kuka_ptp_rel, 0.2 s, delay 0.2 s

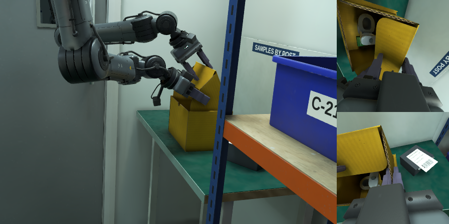R joints 8 10 -61 88 53 -36 14, 510 -36 179, 87 -2 -49, -2 -100 0, 6. L joints 8 10 -34 105 12 -69 113, 539 67 252, 63 -13 -76, 77 1 64, 51. Torso joints 626. Base. Camera 23 -1136 467, 30 91 -27, 95 -30 7

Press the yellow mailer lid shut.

R: GRIP(22.4)
L: GRIP(51.1)
